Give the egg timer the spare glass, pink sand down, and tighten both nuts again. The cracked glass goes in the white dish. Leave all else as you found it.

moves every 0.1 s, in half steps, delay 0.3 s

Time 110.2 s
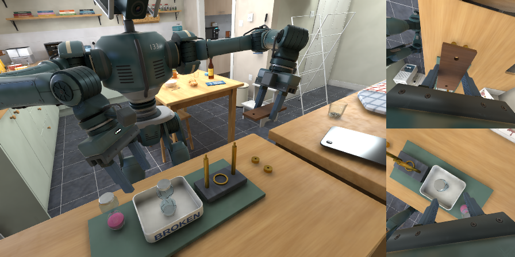C529 R459571325534594490472500404060e367526352 L548566380470594483549500413051e569520465

R477504494
R490500497
hold
hold
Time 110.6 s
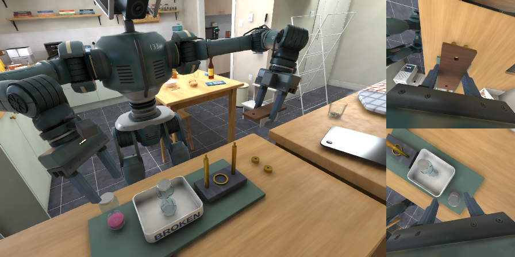C529 R447573322532594492474500403060e359526354 L548566380470594483549500413051e569520465

hold
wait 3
R500514500
R500528500
R500540500
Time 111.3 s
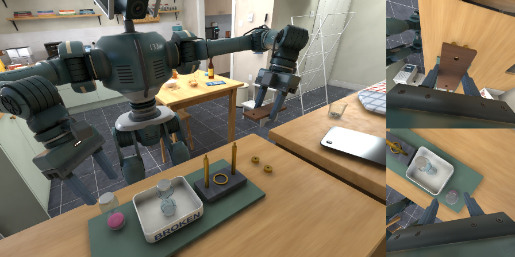C529 R447573322532594492474500403060e359526354 L548566380470594483549500413051e569520464

R502542498500500500495
R500544500
R500544500498500500494
R500536502
